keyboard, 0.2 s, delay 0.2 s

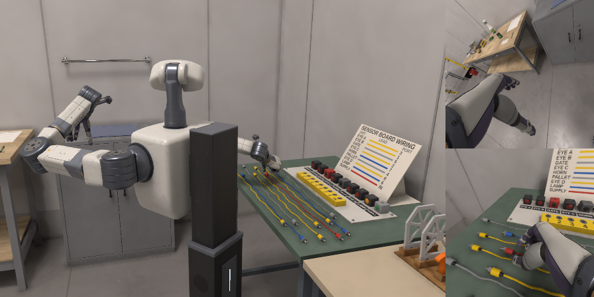R 233 662 1837, -17 79 59, 96 -1 28, 11, tips 15 28 125, 16 65 125, 6 44 75, -10 40 66, -22 39 60. L -591 432 1555, 0 100 0, 80 0 -59, 96, tips 15 12 123, 21 -106 124, 4 -106 125, -13 -107 122, -28 -104 102. Base. Camera 710, 0 29 96, 100 0 0

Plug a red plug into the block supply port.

R> d2 f11 w10
